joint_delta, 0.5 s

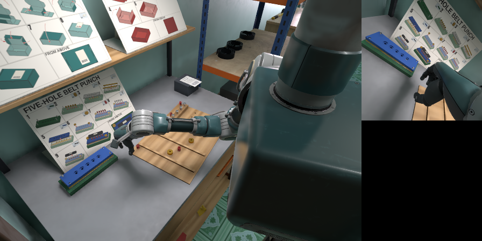R joints 7 31 -22 113 2 -81 51, 496 -210 93, 1 -2 -100, 93 -36 2, 24, tips 15 20 124, 15 73 125, 6 44 75, -10 40 66, -21 39 59. Torso joints 813. Base. Camera 141 264 736, 20 -73 -66, -96 -29 3

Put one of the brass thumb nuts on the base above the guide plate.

R263641628629559591550486t500507499i501491499m500500498r500500499l500500499 B500500500
